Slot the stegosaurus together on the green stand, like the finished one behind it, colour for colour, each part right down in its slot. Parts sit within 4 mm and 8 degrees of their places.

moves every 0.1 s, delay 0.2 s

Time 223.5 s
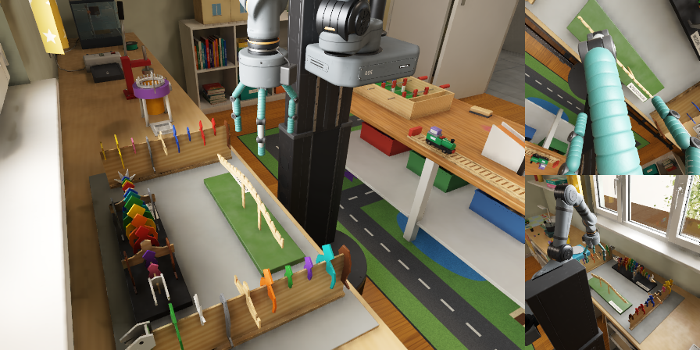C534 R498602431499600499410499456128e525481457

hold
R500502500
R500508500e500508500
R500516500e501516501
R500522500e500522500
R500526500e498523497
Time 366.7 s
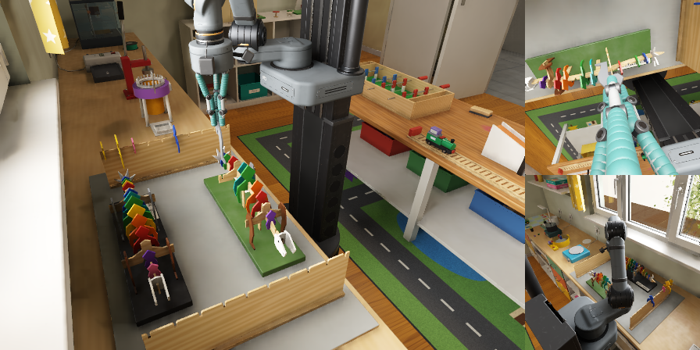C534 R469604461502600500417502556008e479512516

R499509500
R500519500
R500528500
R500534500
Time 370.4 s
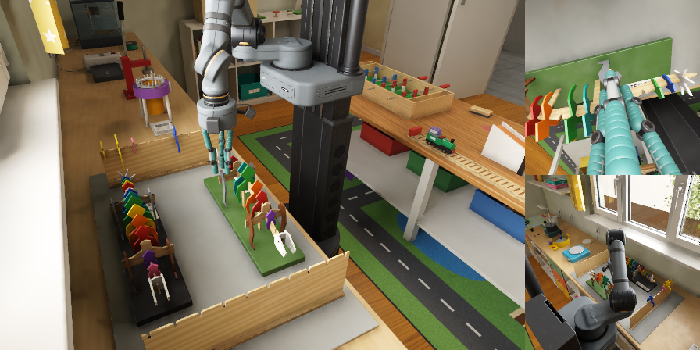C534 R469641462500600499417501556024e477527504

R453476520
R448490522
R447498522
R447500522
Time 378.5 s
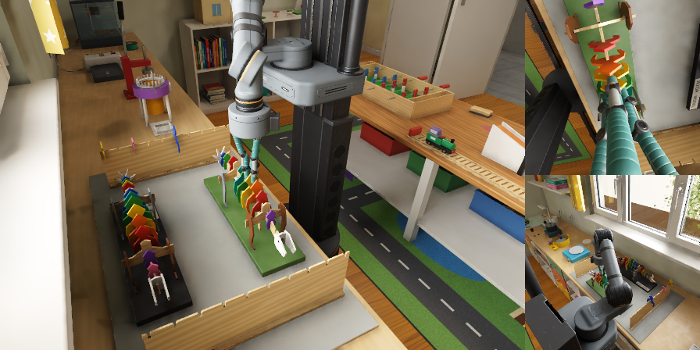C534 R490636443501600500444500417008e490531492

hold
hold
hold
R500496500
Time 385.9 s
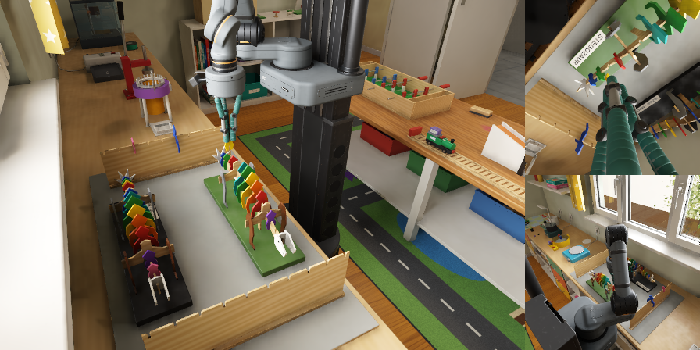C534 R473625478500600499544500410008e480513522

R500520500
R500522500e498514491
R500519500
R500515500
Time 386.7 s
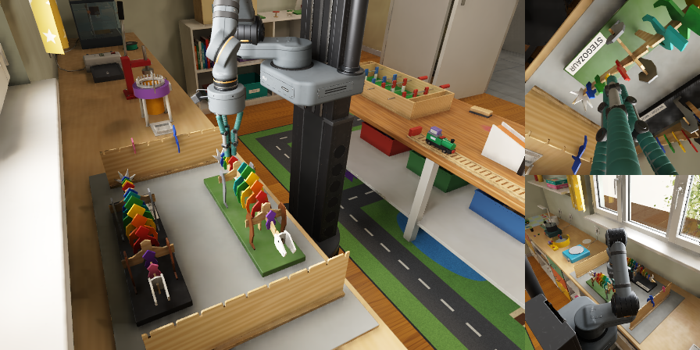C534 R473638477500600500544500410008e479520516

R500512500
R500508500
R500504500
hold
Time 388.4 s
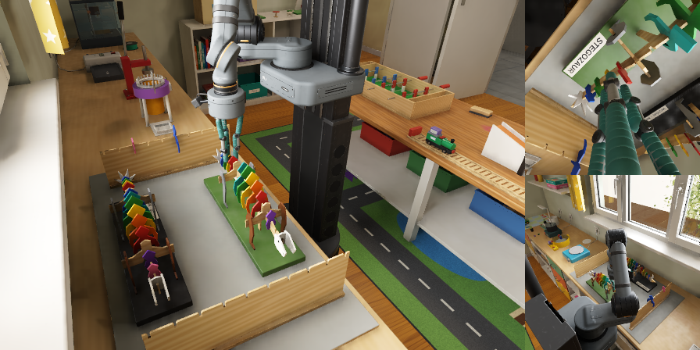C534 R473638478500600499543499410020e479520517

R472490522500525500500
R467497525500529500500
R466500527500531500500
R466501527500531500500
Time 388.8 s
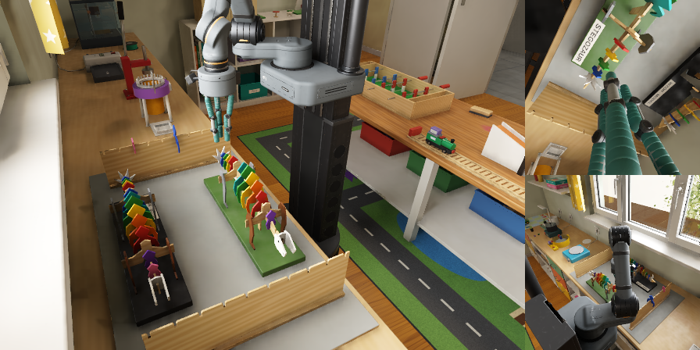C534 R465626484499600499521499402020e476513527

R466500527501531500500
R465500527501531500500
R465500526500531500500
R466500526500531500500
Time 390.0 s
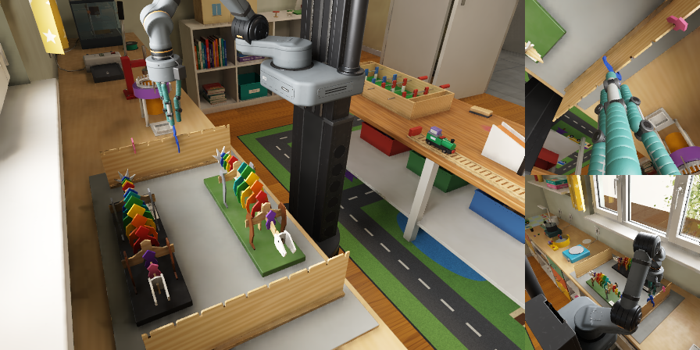C534 R424629516501600499411500454020e456516547

R500510499
hold
hold
hold
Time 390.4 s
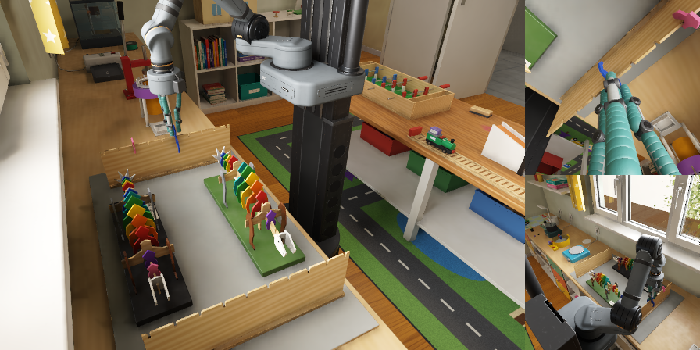C534 R423638516500600500410500456020e452521544

R500500500
R500500500500500500480
hold
hold
hold
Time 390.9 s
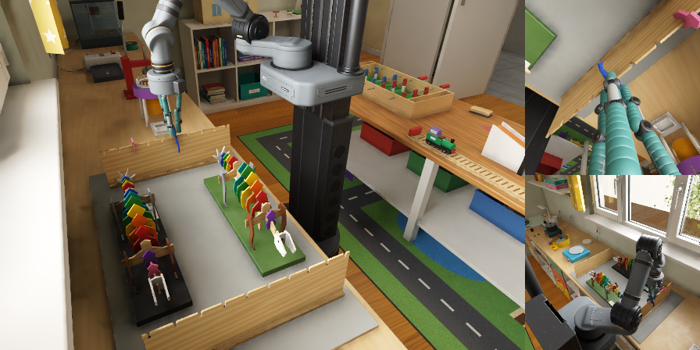C534 R423638517500600500410500456019e452521544

hold
hold
hold
hold
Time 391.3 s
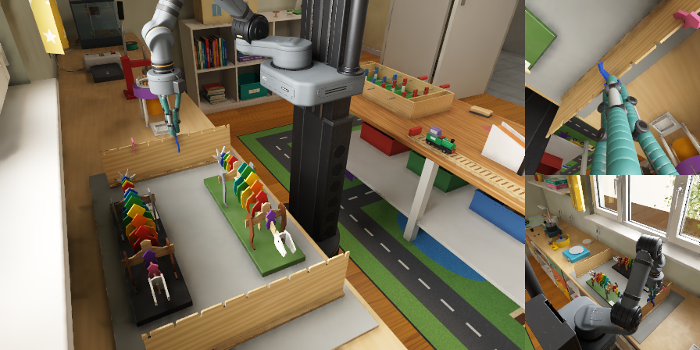C534 R423638516500600500410500456009e452521544

R500499501
R500494501
R500487500
R500474500
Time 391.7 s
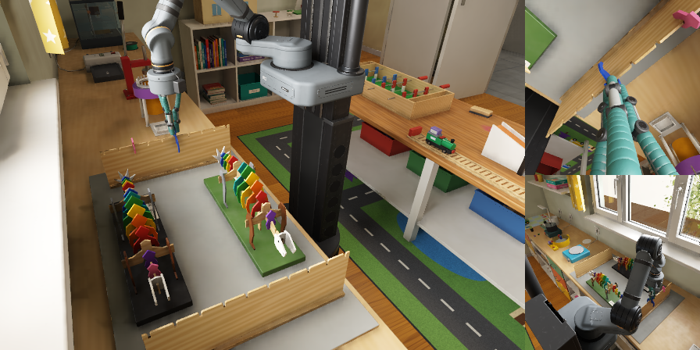C534 R423638517500600500410499456008e452521544

R502463498500499500500
R509458492500493500500
R518458483500486500500
R530463471501478499500
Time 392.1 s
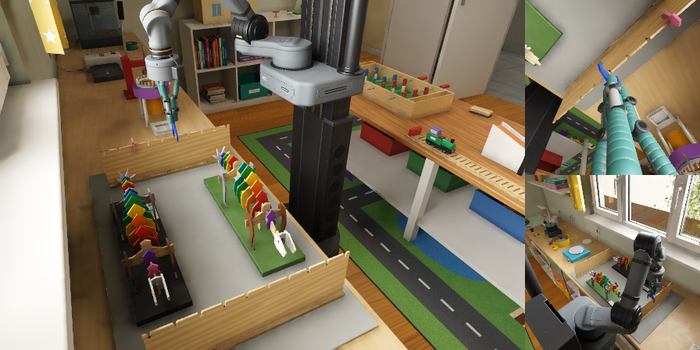C534 R424625516499600499411499454008e456515547

R538471462501471499500
R542484458501468500500
R543494458500467500500
R542499460500468499500
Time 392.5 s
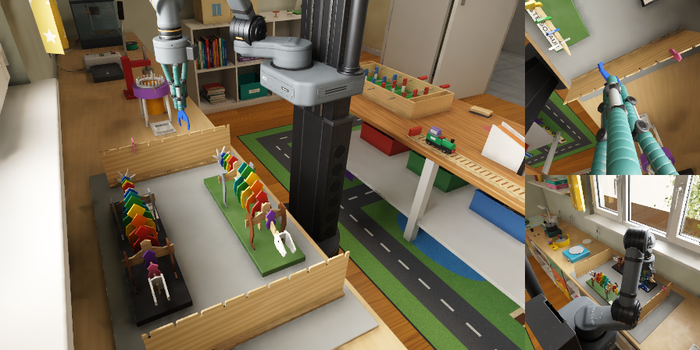C534 R437611503499600499432499426008e466509546

R541500460500468499500
R542501459500468499500
R542501459500468500500
R542500459499468500500
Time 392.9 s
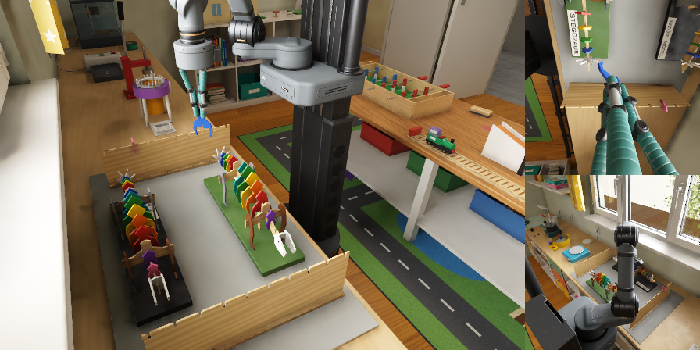C534 R455610485500600500475500403008e473509535

R541500460499469499500
R539500462500471499500
R534501466500474500500
R523501478499482500500
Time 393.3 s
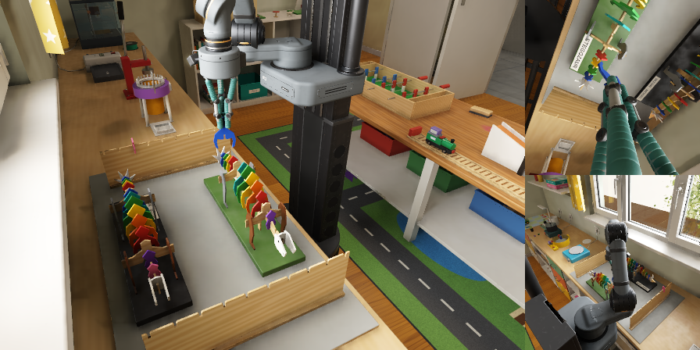C534 R473610468500600500522500402008e480511522

R512500489499491499500
R503500497499497499500
hold
hold
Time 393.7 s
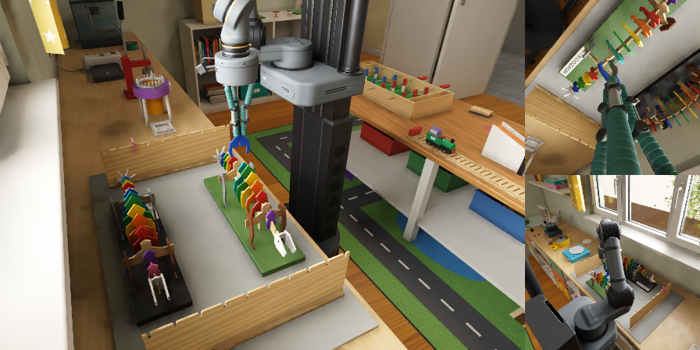C534 R482611459500600500544500410008e485513513

hold
R500511500e499506497
R500524500e499510494
R500533500e499512491
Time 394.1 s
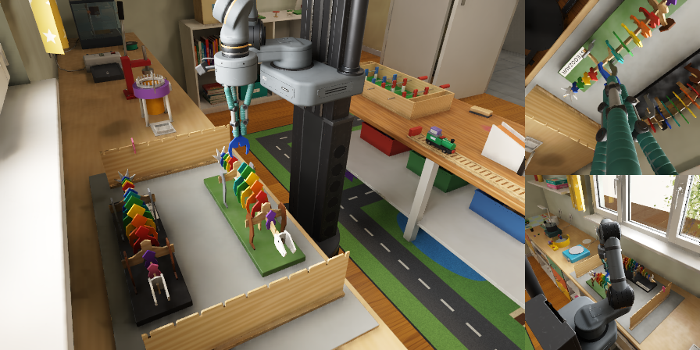C534 R482611459500600500544500410008e485513513

R500535500e498515491
R500532500e498515491
R500525500e499512493
R500519500499500500500e500507494
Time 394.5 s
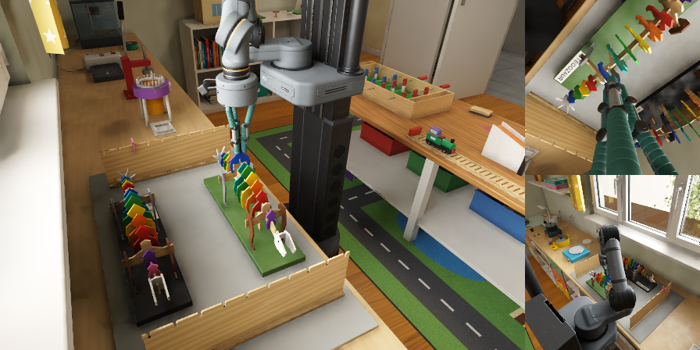C534 R482625459500600500544501410008e485519509

R500516500e500506495
R500514500
R500513500
R500511500
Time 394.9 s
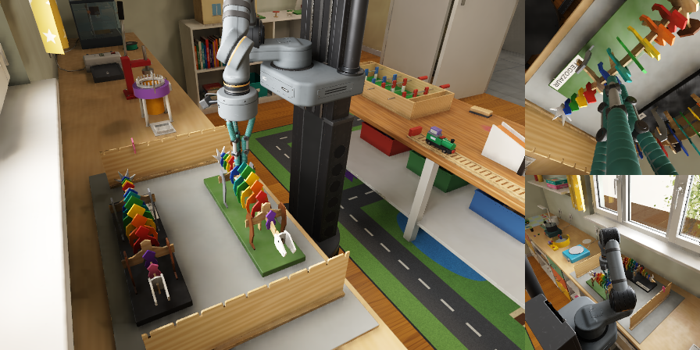C534 R482634459500600500544500410008e484523506

R500509500
R500505500
hold
hold
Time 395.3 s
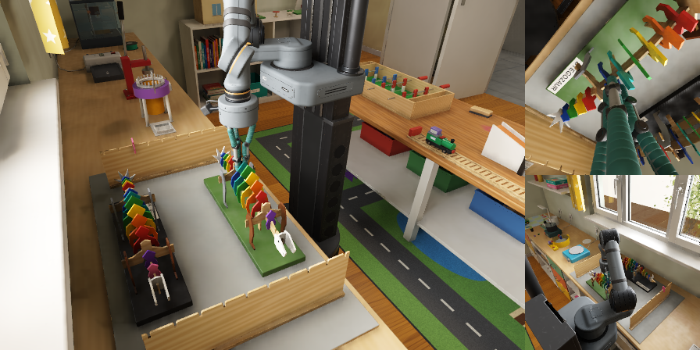C534 R482638459500600499544499410008e485525504

R499500500500500500512
hold
hold
hold
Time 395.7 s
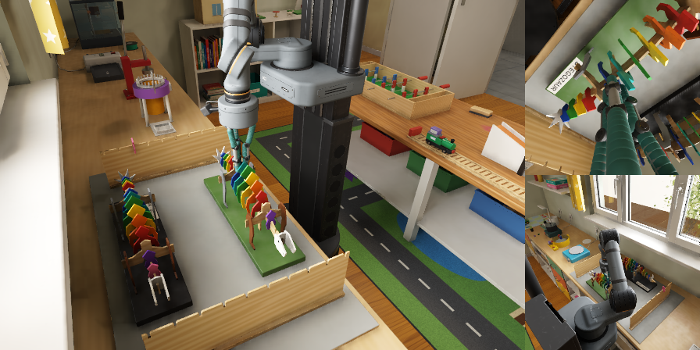C534 R482638459500600499544499410013e484526504

R501498500
R501490500
R500481500
R497473501500502500500
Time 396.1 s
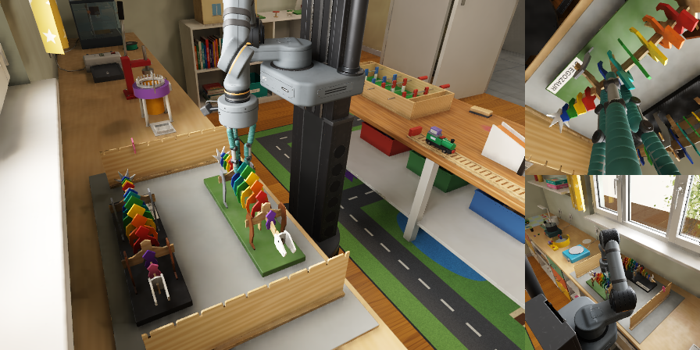C534 R482637459500600499544499410020e484525504

R493471503500506500500
R483480508500515500500
R473493514500523500500
R465500517500529500500
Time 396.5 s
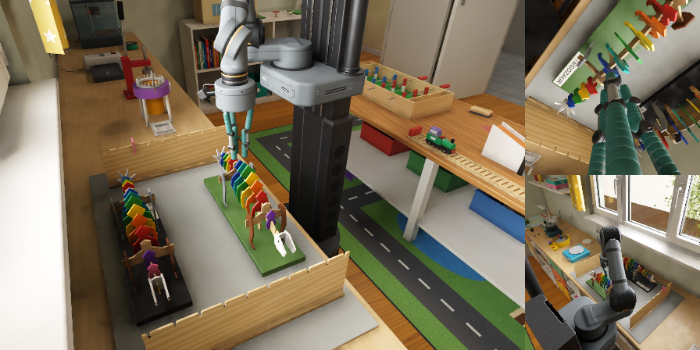C534 R480626460500600499538499407020e484520509

R463501518500531500500
R462500518501532500500
R463500518501532500500
R462500518500532500500
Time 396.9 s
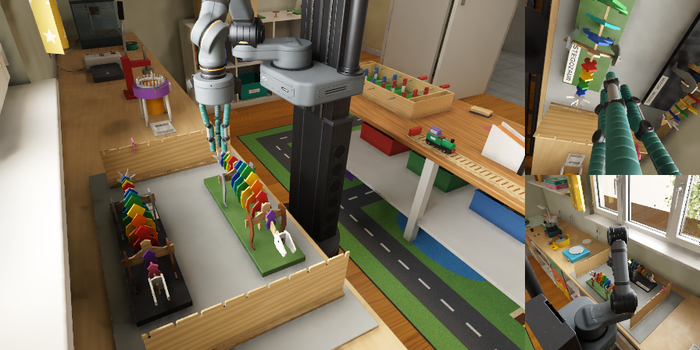C534 R467626467500600499501499400020e477518515

R462500519500532500500
R462500519500532501500
R462500518500532501500
R462500518500532500500
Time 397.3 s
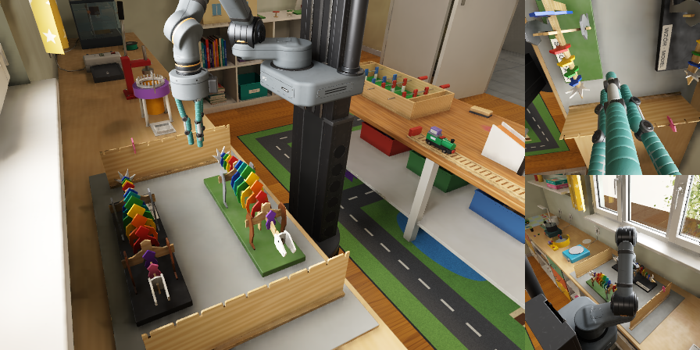C534 R449626476500600499449500414020e469518520

R462500518500532500500
R463500518500532500500e481507512
R463500518500531501500
R463500519500532501500
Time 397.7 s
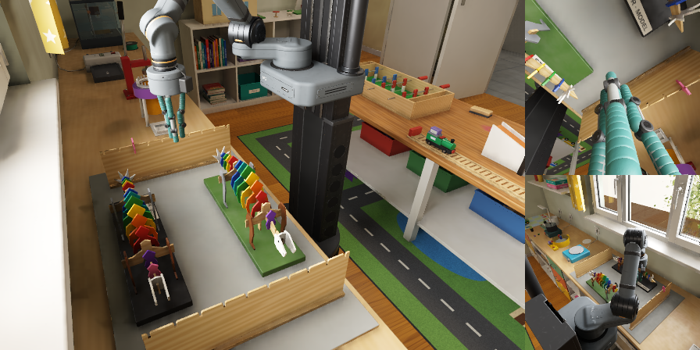C534 R432626484500600499414500448020e460519525

R462500518500532500500
R462500517500532500500
R462500518500532501500
R462500518500532501500
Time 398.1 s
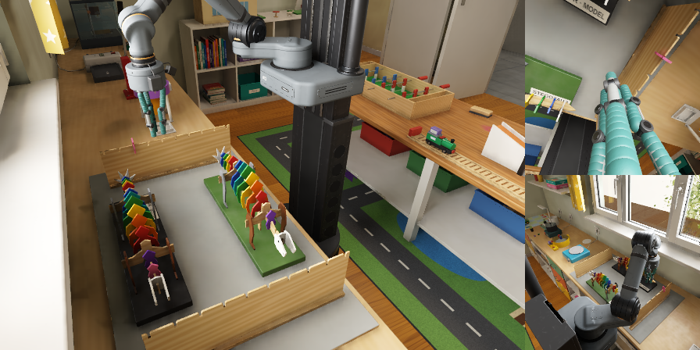C534 R416626492500600499400500494020e452523529

R463501518500531500500
R466508515500527500500
R473516512500522501500
R484527507500514501500
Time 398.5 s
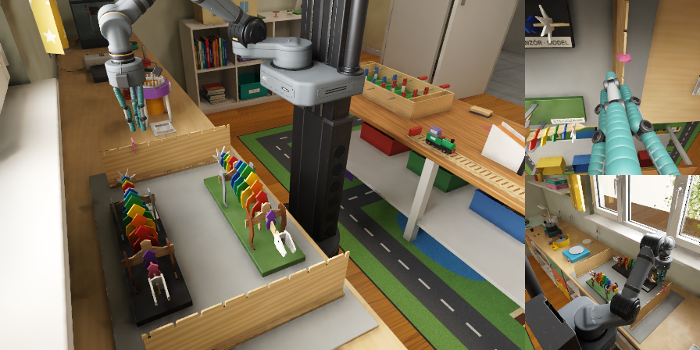C534 R401626499500600499407501536020e443527532

R494533503
R498527501500501501500
R500516500
hold
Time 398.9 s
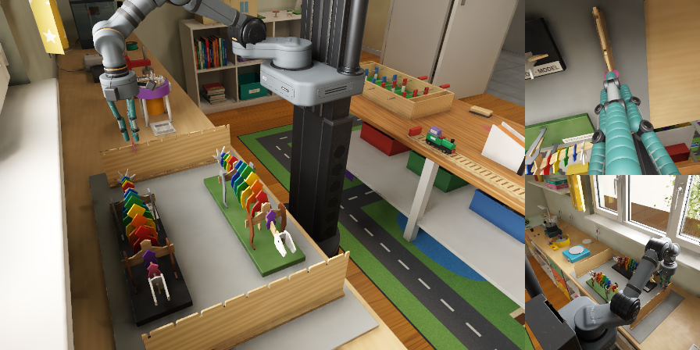C534 R393638503500600499417501556020e436534532

R501502500
R500500499
hold
R500500500500500500480
R500500500
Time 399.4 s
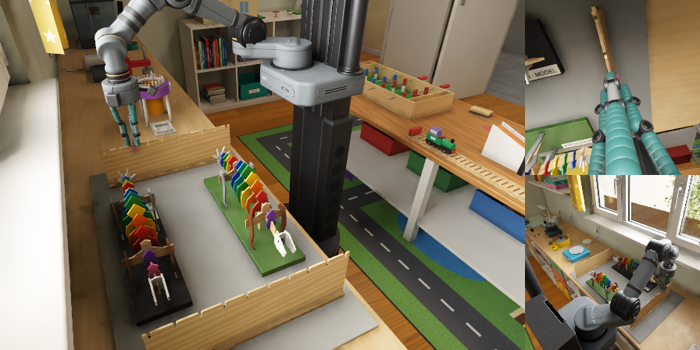C534 R393641502500600499417500556020e435536532

hold
hold
hold
hold
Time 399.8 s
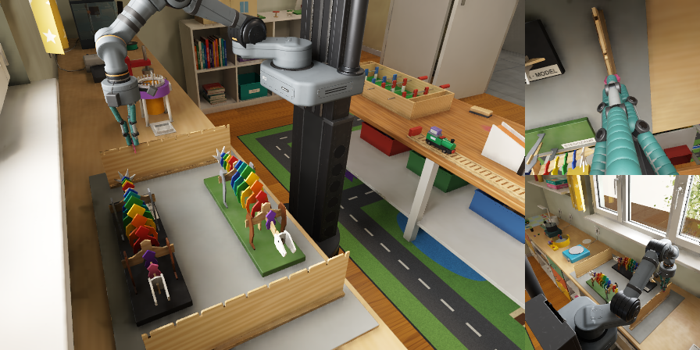C534 R393641502500600499417500556010e435536532

hold
hold
hold
R500496500
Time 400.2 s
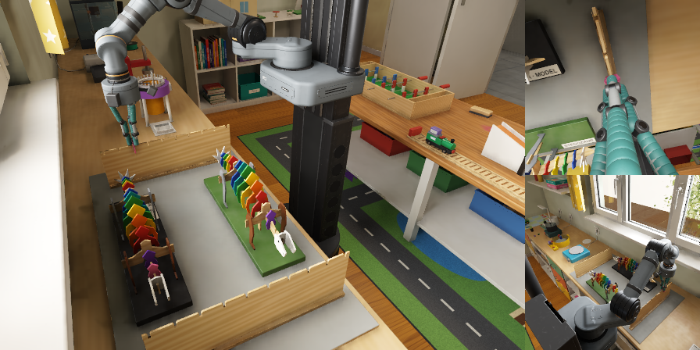C534 R393641502500600499417500556009e435536532

R500490500
R500480500
R501472499500499500500
R507469495500497500500
